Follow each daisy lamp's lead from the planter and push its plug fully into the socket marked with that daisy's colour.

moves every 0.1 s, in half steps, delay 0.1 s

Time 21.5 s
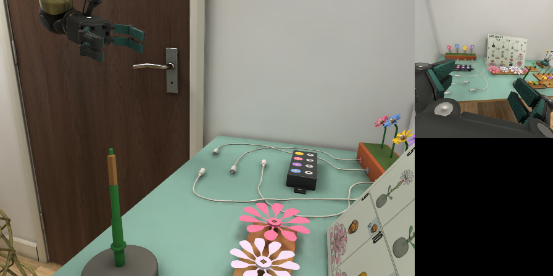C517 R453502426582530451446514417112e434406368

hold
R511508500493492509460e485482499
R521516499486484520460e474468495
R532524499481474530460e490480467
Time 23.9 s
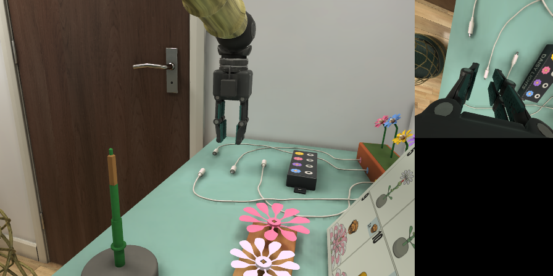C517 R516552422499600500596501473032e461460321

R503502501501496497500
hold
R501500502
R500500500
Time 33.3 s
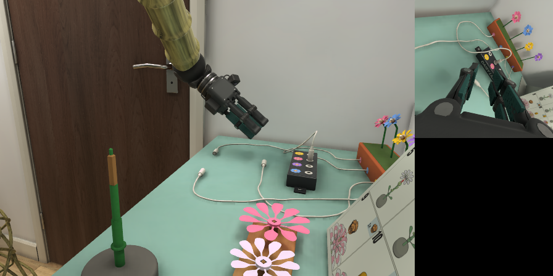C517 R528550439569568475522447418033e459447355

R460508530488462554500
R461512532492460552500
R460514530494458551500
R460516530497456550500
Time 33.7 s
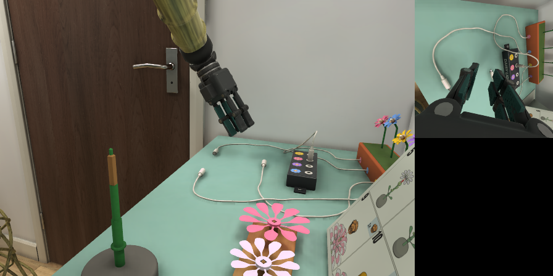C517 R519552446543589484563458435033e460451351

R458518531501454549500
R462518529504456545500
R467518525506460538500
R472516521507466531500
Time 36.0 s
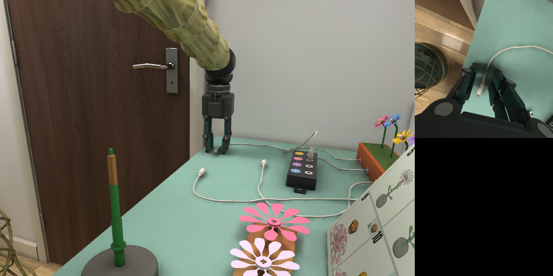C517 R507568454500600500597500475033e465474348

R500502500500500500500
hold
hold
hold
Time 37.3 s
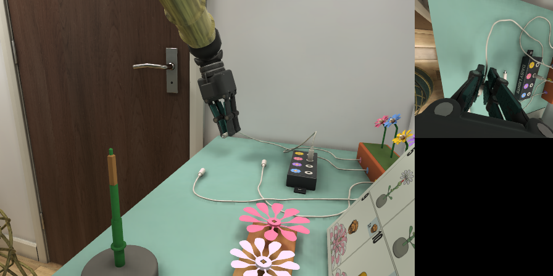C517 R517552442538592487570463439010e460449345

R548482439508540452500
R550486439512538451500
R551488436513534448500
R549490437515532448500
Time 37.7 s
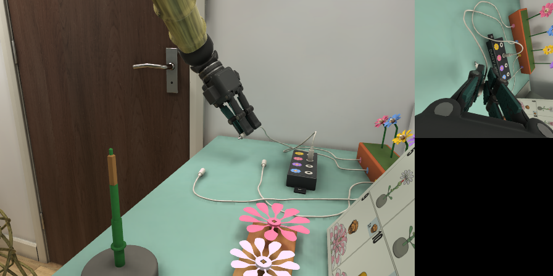C517 R528548428563574477532449420010e458443343

R548494439518530446500
R549498441520528446500
R547500444523524447500
R545502449525522446500
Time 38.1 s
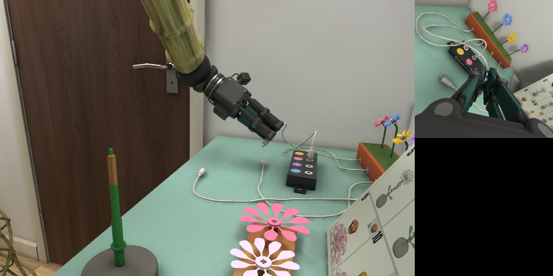C517 R539546415582549470494456411010e459447341

R543506454526518443500
R540514457526514443500
R535518468524510449500
R530518476522506456500
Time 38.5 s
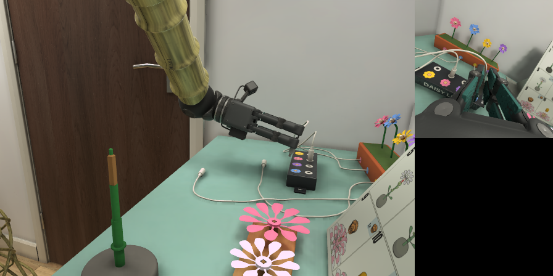C517 R548548405592519466470482406010e463459340

R520516486517502466500
R512514491511502477500
R505508496506502487500
hold
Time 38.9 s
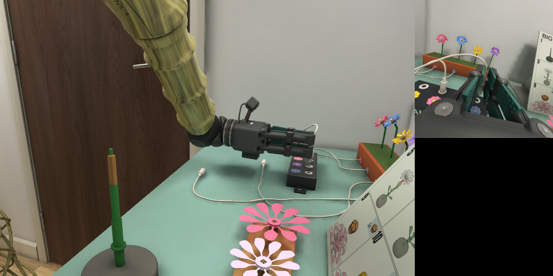C517 R552551402594502465465500406010e464468341

hold
hold
hold
hold
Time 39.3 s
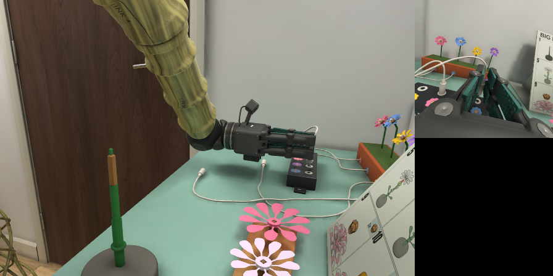C517 R552551402594501465465500406010e464468341

hold
hold
hold
hold
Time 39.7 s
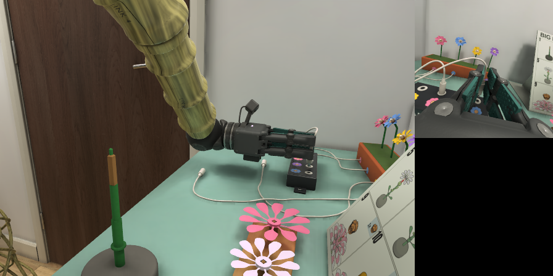C517 R552551402594502465465500406010e464468341

hold
hold
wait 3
R501508497
R502514495
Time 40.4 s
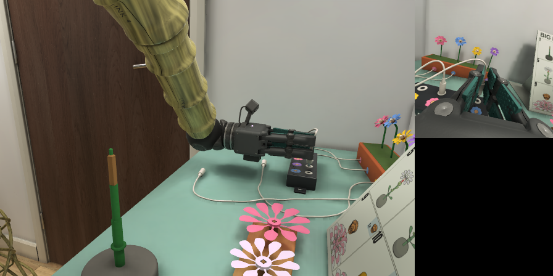C517 R552552402594502465465500406010e464469341

R501518497
R500518500
R498518501
R500518500
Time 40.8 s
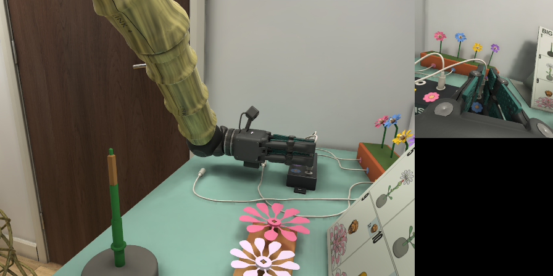C517 R552555402594501465465500406010e465471341

R500524500
R502530499
R502528499
R500518500
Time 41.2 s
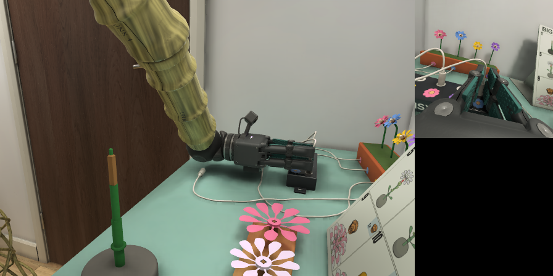C517 R552557401594499465465501406010e465474342

R500506500
R500498500
R500496500
R500496500
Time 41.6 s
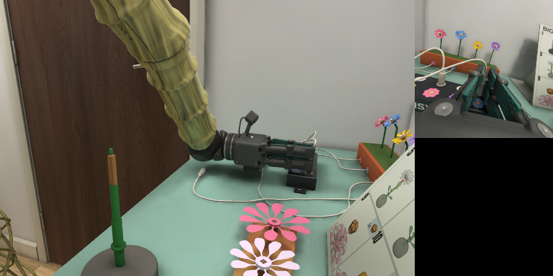C517 R553557401594501465465500406010e465473341

hold
hold
R500496500499500498522
hold
hold
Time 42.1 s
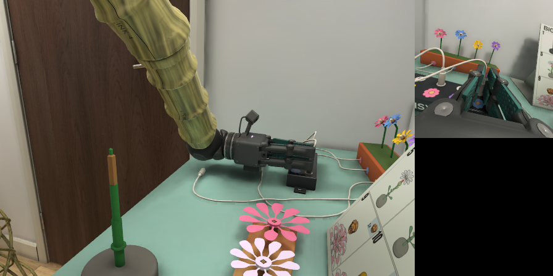C517 R553556401594501465465500406017e465473341

hold
R487498505503500501500
R462494512506500504500
R440488516518500515500
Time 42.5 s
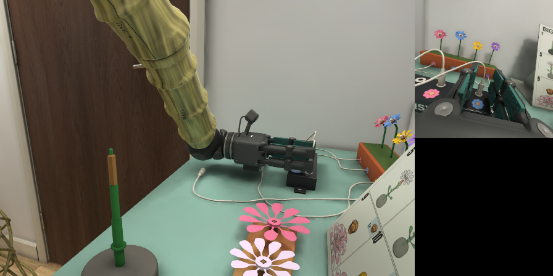C517 R551556402594502465465501406033e465471340

R427484516534502528500e492466445
R430482513544502539500
R442486511549502546500
R453488505552504547500
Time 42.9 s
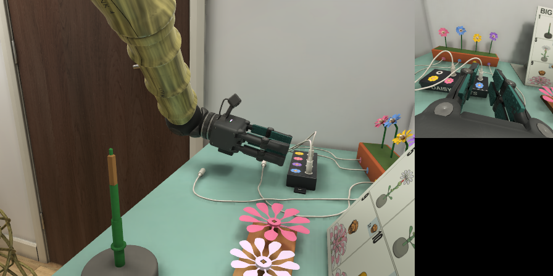C517 R536553405590532469462517409033e462466324

R458488503551506545500
R458490503552510542500
R456492502552514542500
R451496501551522539500
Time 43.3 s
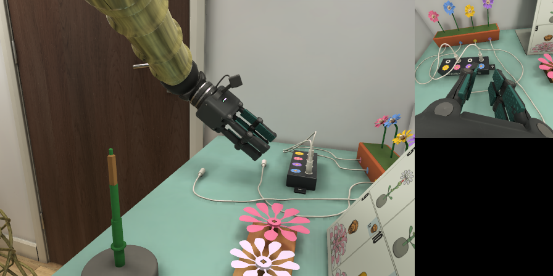C517 R526551406572568483448536422033e458469305

R447500501547532536500
R445508501541542536500
R444510499533548537500
R444516499525550540500
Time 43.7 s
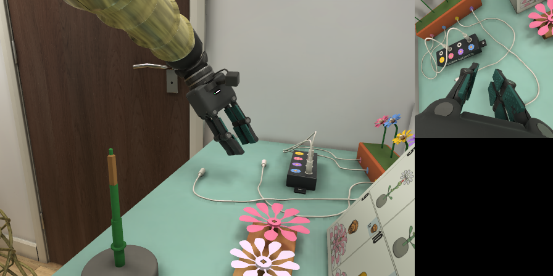C517 R514551406548588493421539453033e456476296

R444518499521550544500
R447520501517546545500
R454520502515540541500
R464516501513530534500
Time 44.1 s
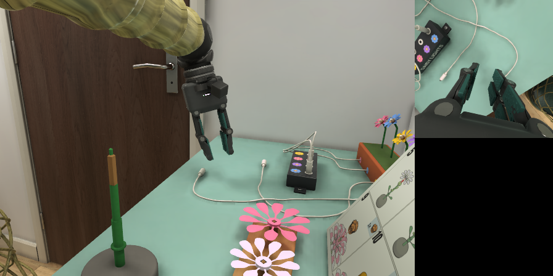C517 R503555406517599496402516489033e456484295

R474514499507522525500
R485508499504514516500
R493504503503506507500
hold
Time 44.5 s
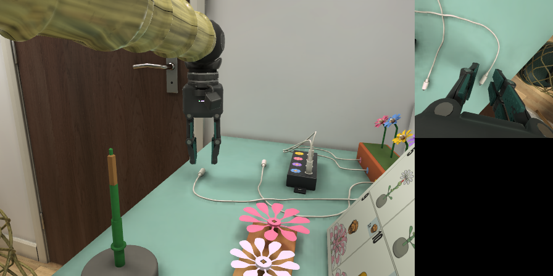C517 R498557406500600500400500504033e456488294

hold
hold
hold
R496518500
R490536502
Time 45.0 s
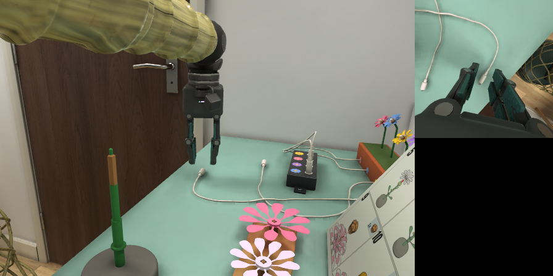C517 R498557407500600500400500504033e456488294

R492546501
R496542501
R498534501
R500522500
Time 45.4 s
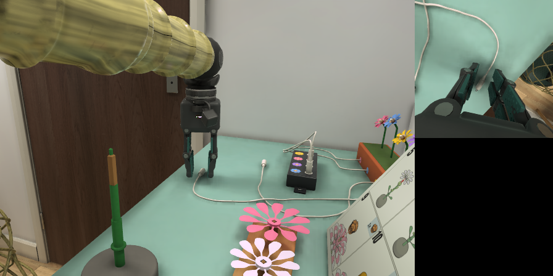C517 R496567407500600500400500504033e456492295

R500510500
hold
hold
R500504500500500500468
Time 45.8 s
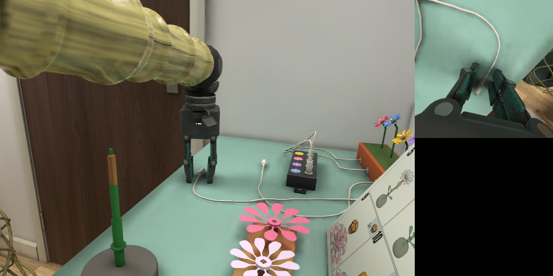C517 R496568407500600500400500504033e456493295

hold
hold
hold
hold
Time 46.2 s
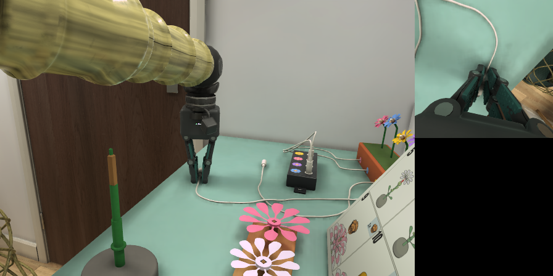C517 R496569407500600500400500504011e456493295

hold
R503488501499498496500e499500498
R504464500497492491500
R515436501491484482500
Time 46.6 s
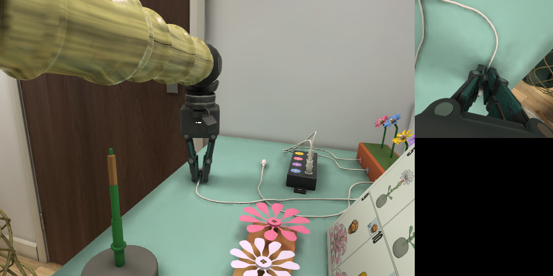C517 R497566407503600499400503501011e456492295

R532414505484472470500
R548416508479466461500
R561434509474464459500
R568456511469462458500
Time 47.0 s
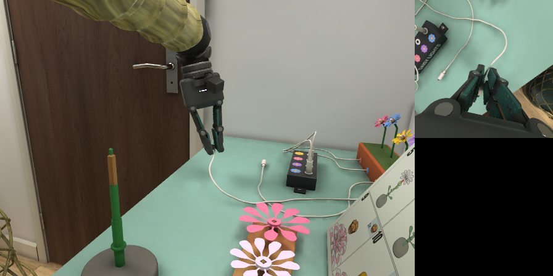C517 R508548408534593487409529472011e457475300

R574470511466464459500
R577480512464466460500e511462552
R579488511461468459500
R578496509457470460500
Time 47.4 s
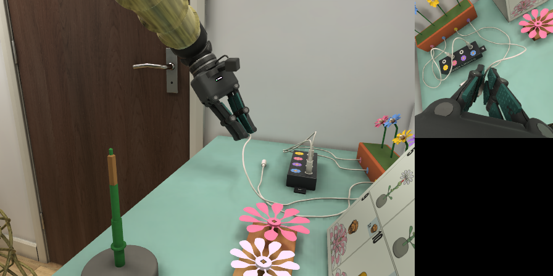C517 R525544410564573476431541441011e460466312

R577498512456472461500
R574502511454474464500
R574506509451478465500
R570512506449482466500
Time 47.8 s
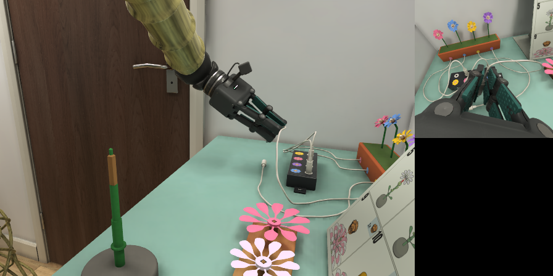C517 R540544412582548469451532419011e462461327

R564516506449484466500
R556520501450488468500
R546524498455492470500
R533524498464496477500
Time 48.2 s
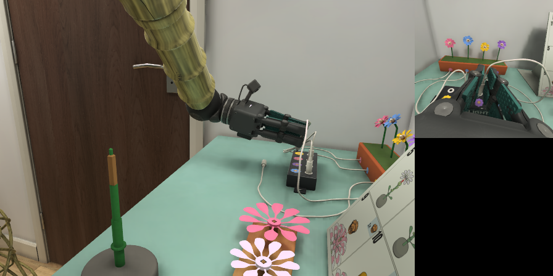C517 R554549412593511466465508407011e464464345

R521522499473498484500
R511514496483500489500
hold
hold
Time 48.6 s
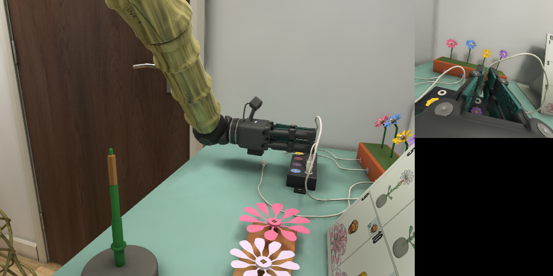C517 R556551411594501465465500406011e464468351

hold
hold
hold
R501508497
R500516496
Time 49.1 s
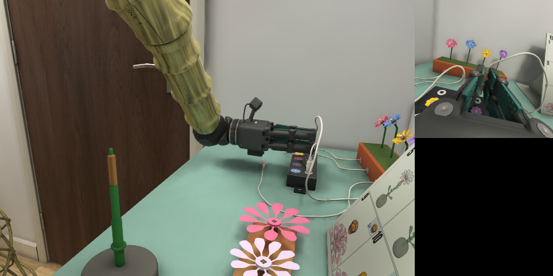C517 R556552411594502465465500406011e464469351

R500518496
R500518500
R500516500
R500520500e501512508
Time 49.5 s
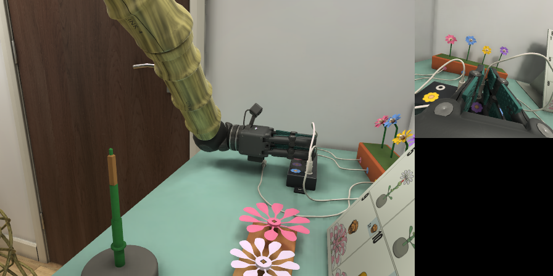C517 R556555411594501465465500406011e465472352

R500526500e501514508
R500530500e501514508
R500526500e501514504
R500522500
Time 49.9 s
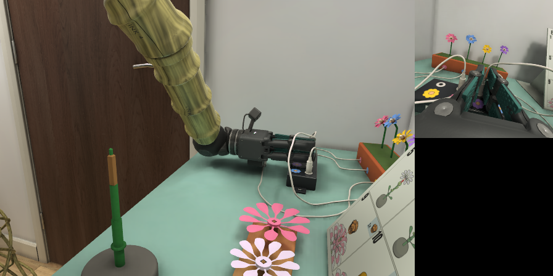C517 R556557411594499465465501406011e465473354

R502512499
R502500499
R500498500
R500498500
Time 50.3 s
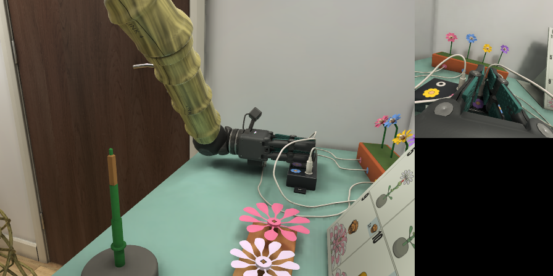C517 R556557411594501465465500406011e465472353

hold
hold
hold
hold
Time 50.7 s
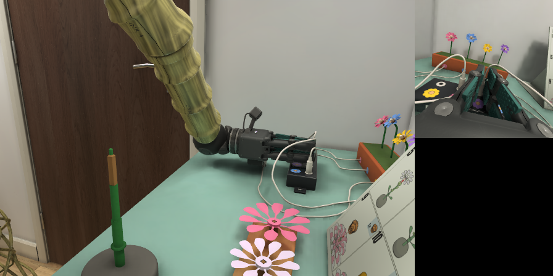C517 R556557411594502465465500406011e465472353

hold
hold
hold
hold
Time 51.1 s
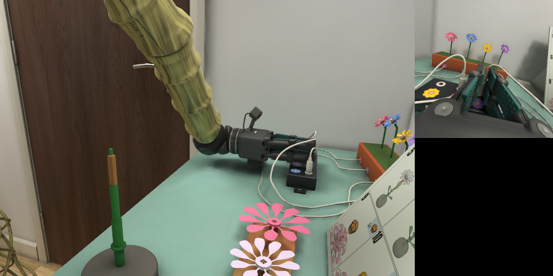C517 R556557411594502465465500406011e465472353

hold
hold
hold
hold
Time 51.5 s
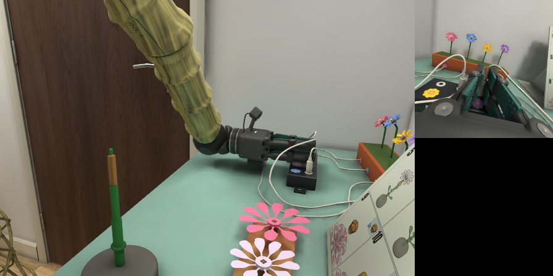C517 R556557411594502465465500406011e465472353

hold
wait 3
R500498500500500500521
hold
hold
